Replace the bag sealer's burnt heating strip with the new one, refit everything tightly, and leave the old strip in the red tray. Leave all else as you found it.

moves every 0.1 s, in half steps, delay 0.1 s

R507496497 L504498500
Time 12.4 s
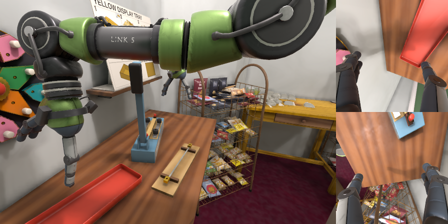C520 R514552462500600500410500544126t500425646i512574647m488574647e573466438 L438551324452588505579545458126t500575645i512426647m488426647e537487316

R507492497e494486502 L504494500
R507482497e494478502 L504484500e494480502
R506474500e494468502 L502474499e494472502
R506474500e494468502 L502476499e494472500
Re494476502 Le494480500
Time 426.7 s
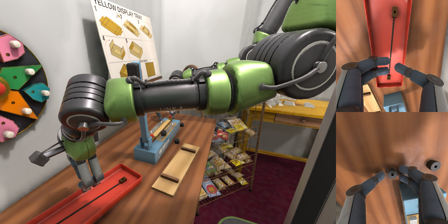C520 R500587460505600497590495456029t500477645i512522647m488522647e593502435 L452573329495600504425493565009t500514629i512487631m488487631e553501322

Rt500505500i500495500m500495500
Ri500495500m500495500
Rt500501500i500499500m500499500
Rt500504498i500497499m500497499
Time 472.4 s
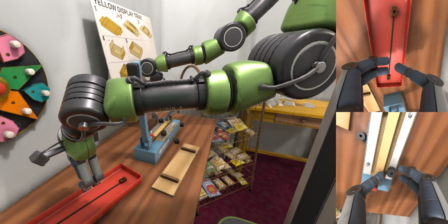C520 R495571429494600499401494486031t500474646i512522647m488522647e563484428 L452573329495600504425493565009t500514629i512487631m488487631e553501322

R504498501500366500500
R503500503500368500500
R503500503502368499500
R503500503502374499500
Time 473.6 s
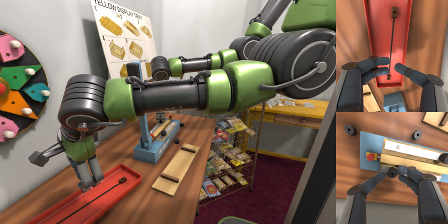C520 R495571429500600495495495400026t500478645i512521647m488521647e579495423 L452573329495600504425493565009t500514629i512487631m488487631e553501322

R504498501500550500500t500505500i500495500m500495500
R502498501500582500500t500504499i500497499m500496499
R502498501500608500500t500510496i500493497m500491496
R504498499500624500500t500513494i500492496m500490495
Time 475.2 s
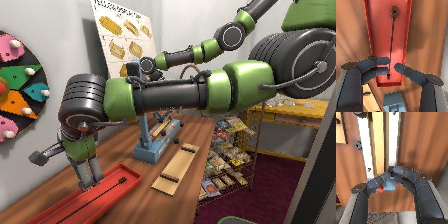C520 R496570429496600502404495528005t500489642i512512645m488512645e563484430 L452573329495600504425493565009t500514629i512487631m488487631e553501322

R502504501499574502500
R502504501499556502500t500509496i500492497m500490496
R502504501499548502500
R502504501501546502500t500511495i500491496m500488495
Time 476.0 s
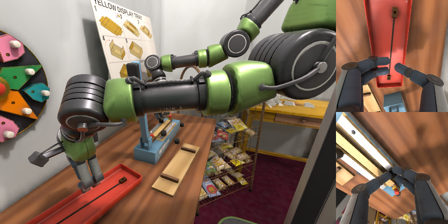C520 R495570428498600505448495585004t500490642i512509644m488513646e570490433 L452573329495600504425493565009t500514629i512487631m488487631e553501322

R504498501500492500500
hold
hold
hold
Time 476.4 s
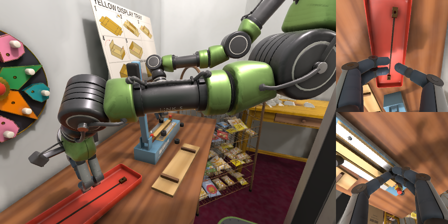C520 R495570428499600505453495588004t500490642i512509644m488513646e571491433 L452573329495600504425493565009t500514629i512487631m488487631e553501322

hold
R505498503501516502500t500516492i500489495m500483493
R503498503501534502500t500517491i500488494m500482492
R503498503500548500500
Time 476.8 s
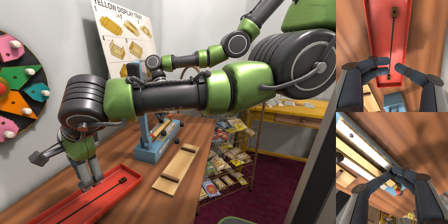C520 R495570428499600505452495588004t500490642i512509644m488513646e571491433 L452573329495600504425493565009t500514629i512487631m488487631e553501322

R503498503500550500500i500488494
R505498503498536501500
R507498502499520502500
hold
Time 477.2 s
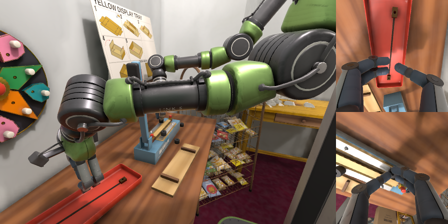C520 R494570428500600505476495597003t500490642i512507644m488514646e574493434 L452573329495600504425493565009t500514629i512487631m488487631e554501322

hold
hold
R507500502500516500500t500520489i500488494m500479490
R505500503500532500500t500522488i500487493m500477489
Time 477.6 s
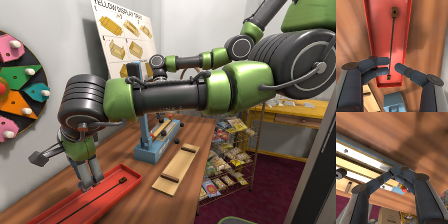C520 R494570428500600505479495598003t500490642i512507643m488514646e575494434 L452573329495600504425493565009t500514629i512487631m488487631e554501322

R505500503500544500500t500522487i500487492
R505500503500548500500i500494497m500476488
R503498503501548502500
R501498504501546502500i500496498
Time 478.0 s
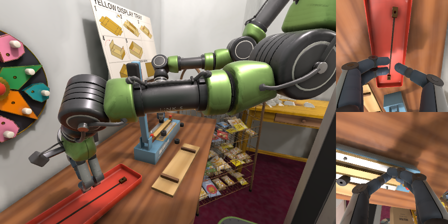C520 R495570428501600505500495600000t500491641i512498639m488514646e579495433 L452573329495600504425493565009t500514629i512487631m488487631e554501322

R501498504501532502500
hold
R499498504
R499498504501502502500
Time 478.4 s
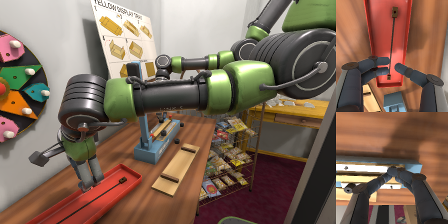C520 R495570428502600504520495598000t500492641i512499639m488513646e582497433 L452573329495600504425493565009t500514629i512487631m488487631e553501322

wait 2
Rt500517490i500498498m500480490
Rt500505498i500508503m500491496
Rt500491503i500519506m500504500
Rt500485504i500522507m500509501
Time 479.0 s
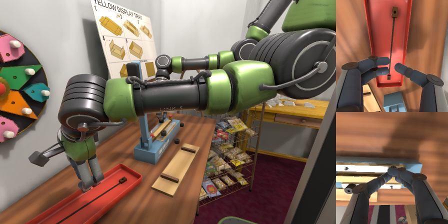C520 R495570428503600504521495598000t500492641i512500640m488513646e582497433 L452573329495600504425493565009t500514629i512487631m488487631e553501322

Rt500483505m500510501
Rt500490502i500514503
Rt500497500i500507501m500503500
Ri500502500
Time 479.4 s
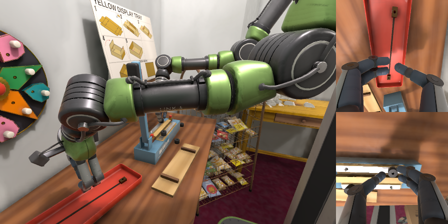C520 R495570428502600504521495598028t500476646i512521646m488522646e582497433 L452573329495600504425493565009t500514629i512487631m488487631e553501322

R502496501t500501500i500499500
R503494503501500502500
R505486503
R505480503
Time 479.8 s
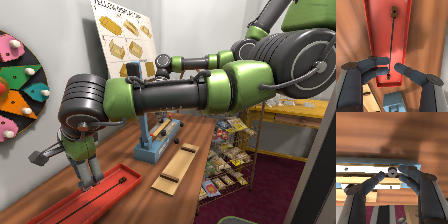C520 R495570428502600505521495598028t500477645i512522646m488522646e582498433 L452573329495600504425493565009t500514629i512487631m488487631e553501322

R506468505501492502500
R507458510502480506500
R512456519505458509500
R517466530509432516500
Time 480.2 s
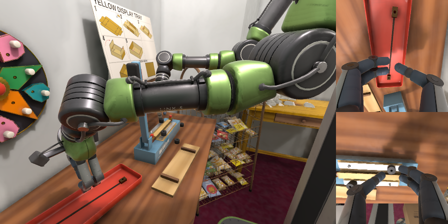C520 R495565429500600505517495598028t500477645i512522646m488522646e584498433 L452573329495600504425493565009t500514629i512487631m488487631e553501322

R522478539514410519500
R525490543519400522500
R525496543525396520500
R525502541528396519500
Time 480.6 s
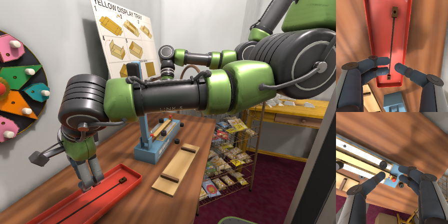C520 R498561435486599509472487595028t500477645i512522646m488522646e587499434 L452573329495600504425493565009t500514629i512487631m488487631e553501322

R522504539534396515500
R523506537537398512500
R525510536539398505500
R527512534541398498500
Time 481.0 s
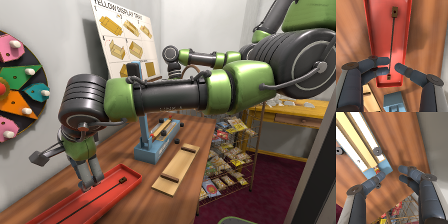C520 R501562442468594513426467558028t500477645i512522646m488522646e592501433 L452573329495600504425493565009t500514629i512487631m488487631e553501322

R526512532539398491500
R527512529539398482500
R529514529534398475500
R532516524530400468500
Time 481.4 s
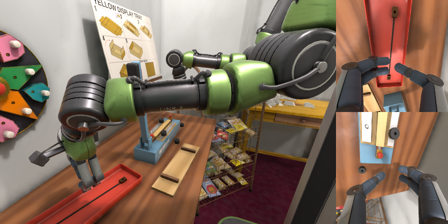C520 R505564448463592513407463497028t500477645i512522646m488522646e595503431 L452573329495600504425493565009t500514629i512487631m488487631e553501322

R534516523525400463500
R533514521520400461500
R535514521515398460500
R537514518512398463500
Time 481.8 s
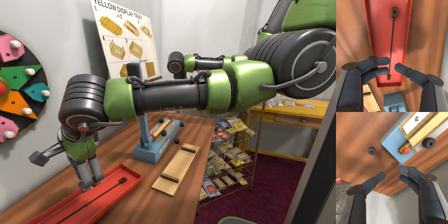C520 R510567452475596509421485440028t500477645i512522646m488522646e597503430 L452573329495600504425493565009t500514629i512487631m488487631e553501322

R539516520507396467500
R539516520504394470500
R540516522501392475500
R541516519499392482500
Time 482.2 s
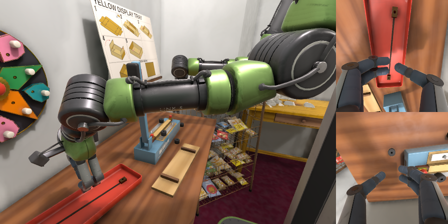C520 R517570455492600503470501405028t500477645i512522646m488522646e602505430 L452573329495600504425493565009t500514629i512487631m488487631e553501322

R542516521498392486500
R544516520497390490500
R544516520494392495500
R543516519493394498500
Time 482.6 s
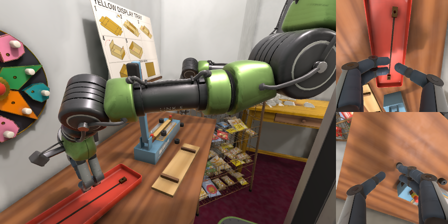C520 R523573458502600500533499406028t500477645i512522646m488522646e614507430 L452573329495600504425493565009t500514629i512487631m488487631e553501322

R537514518494406500500
R529510514496422499500
R520506511498448501500
R512504507500472500500
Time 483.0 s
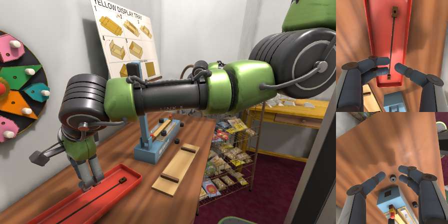C520 R530575461504600497579495438028t500477645i512522646m488522646e624507428 L452573329495600504425493565009t500514629i512487631m488487631e553501322

hold
hold
hold
hold
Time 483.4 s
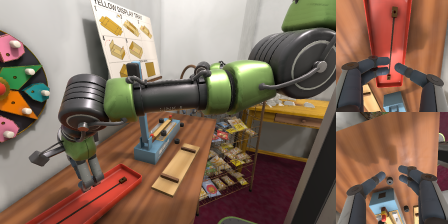C520 R531576462504600498586495449028t500477645i512522646m488522646e625507428 L452573329495600504425493565009t500514629i512487631m488487631e553501322

B502504500
B507515500
B512527501
B514533501
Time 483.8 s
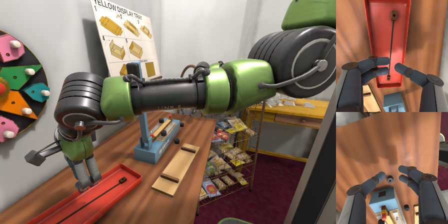C520 R529576460504600497586495449028t500477645i512522646m488522646e623507426 L450572327494600504425493565009t500514629i512487631m488487631e551501320

B512527501
B506513500
hold
hold
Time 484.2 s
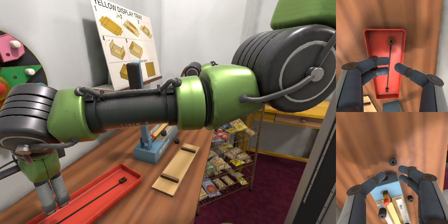C520 R519576449505600499586495449028t500477645i512522646m488522646e615507417 L440575316496600505424493565009t500514629i512487631m488487631e543501311

hold
hold
hold
hold
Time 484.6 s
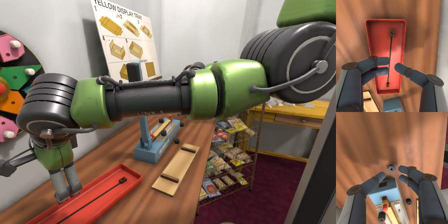C520 R523576453504600497586495449028t500477645i512522646m488522646e616507418 L444572320494600504425493565009t500514629i512487631m488487631e544501312

R496498493
hold
hold
hold
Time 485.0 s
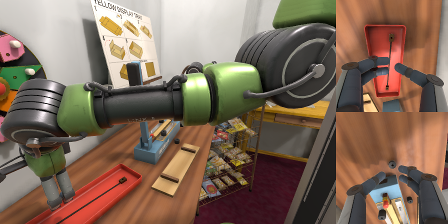C520 R521576451505600498586495449028t500477645i512522646m488522646e616507418 L442574318495600505424493565009t500514629i512487631m488487631e543501312

hold
hold
R500518500t500499500i500501500m500501500
R501536504
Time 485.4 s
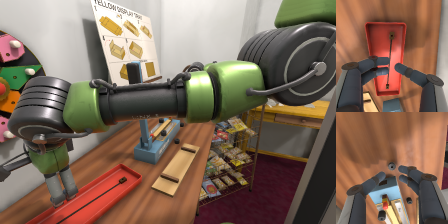C520 R521576452504600498586495449028t500477645i512522646m488522646e616507418 L443573319495600504425493565009t500514629i512487631m488487631e544501312

R503534503
hold
R504504501
hold
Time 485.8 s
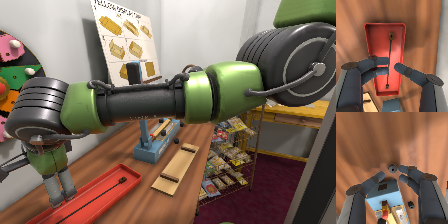C520 R521581452505600498586495449030t500476645i512523647m488523646e615507418 L443573318495600504424493565009t500514629i512487631m488487631e544501312

hold
hold
hold
hold
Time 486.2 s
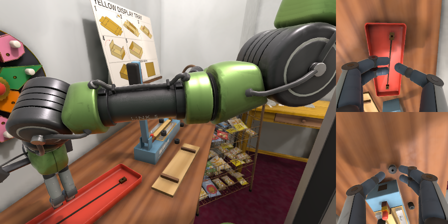C520 R522581452505600498586495449030t500476645i512523647m488523646e615507418 L443573319495600504424493565009t500514629i512487631m488487631e544501312

R500500500
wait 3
R503510497
R505520496
R505526496
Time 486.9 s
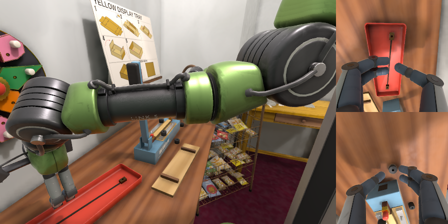C520 R521581452505600498586495449030t500476645i512523647m488523646e615507418 L443573319495600504424493565009t500514629i512487631m488487631e544501312

R504526499
R504522499
R502514499
hold
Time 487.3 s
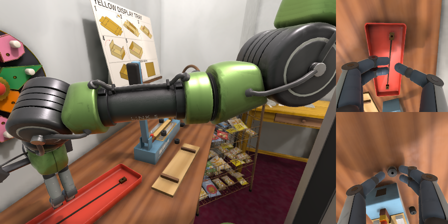C520 R522586452505600498586495449030t500476645i512523647m488523646e614507418 L443573319495600504424493565009t500514629i512487631m488487631e544501312

R502502501
hold
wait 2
Rt500504500i500496500m500496500
R501500502t500505500i500490500m500490500
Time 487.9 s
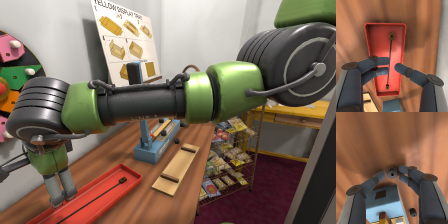C520 R522587452505600498586495449030t500476645i512523647m488523646e614507418 L443573319495600504424493565009t500514629i512487631m488487631e544501312

Ri500495500
R501498502t500505500i500495500m500495500
R502494499t500505500i500496500m500497500
R502490499500502500500t500501500i500499500
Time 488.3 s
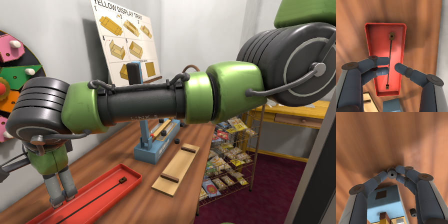C520 R522587452505600498586495449017t500481646i512516647m488515647e614507418 L443573319495600504424493565009t500514629i512487631m488487631e544501312

R502490499500512500500t500503498i500497498m500495498
R502492501500522500500t500506497i500495498m500493497
R502486501500520500500
R502474499t500507498m500494498
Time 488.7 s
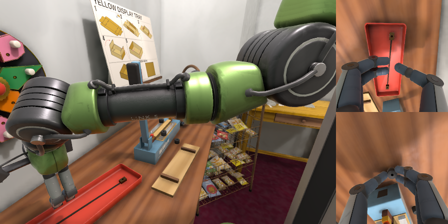C520 R522586452504600497581495442015t500482645i512514646m488514646e614507418 L443573319495600504424493565009t500514629i512487631m488487631e544501312

R499458496500500500500
R496448493500494500500
R490438488500488500500
R484434482500482500500
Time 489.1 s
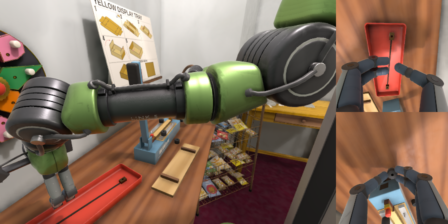C520 R521579451504600497581495442015t500483645i512514646m488514646e615507418 L443573319495600504424493565009t500514629i512487631m488487631e544501312

R475430472499478498500
R466430462499476498500
R456436450500476500500
R451446441500478500500
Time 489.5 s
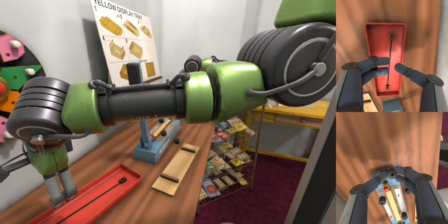C520 R516567446505600498588494452015t500483645i512514646m488514646e614507418 L443573319495600504424493565009t500514629i512487631m488487631e544501312

R446460430500478500500
R444474425500480500500
R440488418498480501500
R439498412498480501500
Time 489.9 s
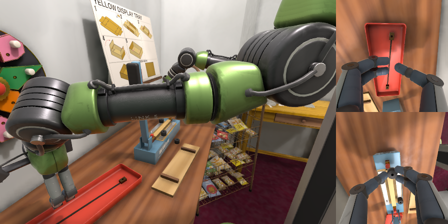C520 R507561434506600499593495464015t500483645i512514646m488514646e607507419 L443573319495600504424493565009t500514629i512487631m488487631e544501312

R436502408498480501500
R437504406499480502500
R440506409499480502500
R444506416498480501500i500495498m500493497
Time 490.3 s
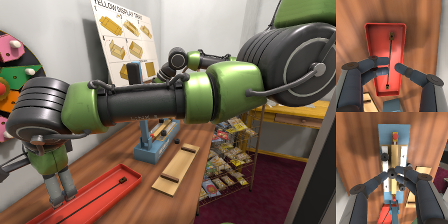C520 R495561419506600499597495475015t500483645i512514646m488514646e597506418 L443573318495600504424493565009t500514629i512487631m488487631e544501312

R451508427498484501500t500508497i500494498m500492497
R461510439498486501500t500507498i500495499m500493498
R472518454500490500500t500506498i500496499m500494498
R480524468501492502500
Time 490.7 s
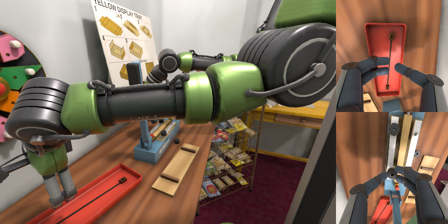C520 R487563406506600500599494485014t500483645i512514646m488514646e588504415 L443573318495600504424493565009t500514629i512487631m488487631e544501312

R491528484
R496526495
R502516499
R502508501498500501500
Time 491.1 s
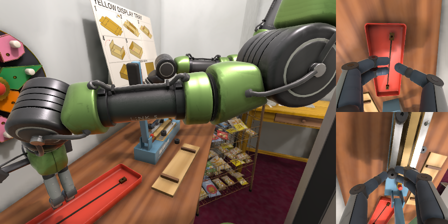C520 R485568403505600500599495487014t500483645i512514646m488514646e585502414 L443573318495600504424493565009t500514629i512487631m488487631e544501312

hold
hold
R502498501
hold
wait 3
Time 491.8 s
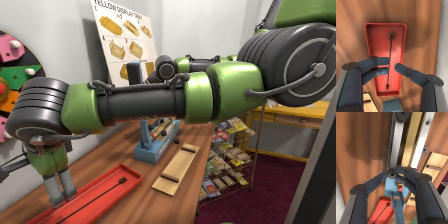C520 R485568403505600499599495487014t500483645i512514646m488514646e585502414 L443573318495600504424493565009t500514629i512487631m488487631e544501312

hold
R506496500
hold
R506496500
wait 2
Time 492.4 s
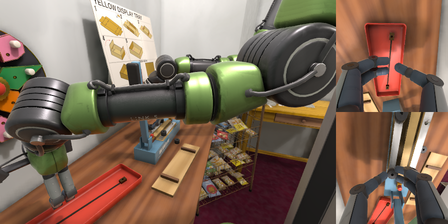C520 R485568403505600499599495487014t500483645i512514646m488514646e585503414 L443573318495600504424493565009t500514629i512487631m488487631e544501312

hold
R504500501
R504504501
R504508501
R502510501
R502512501
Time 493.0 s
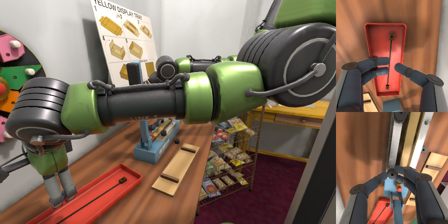C520 R486569403505600499599495487014t500483645i512514646m488514646e585503414 L443573318495600504424493565009t500514629i512487631m488487631e544501312

R502512501
R502510501
hold
hold
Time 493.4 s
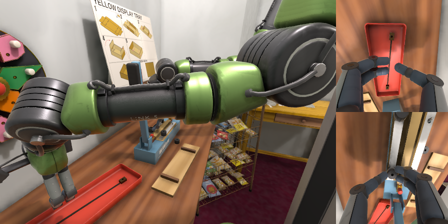C520 R485571403505600499599495487015t500483645i512514646m488514646e585503414 L443573318495600504424493565009t500514629i512487631m488487631e544501312

hold
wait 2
R503498503500524500500
R503498503500552500500
R505498503500586500500t500508497i500495498m500492497
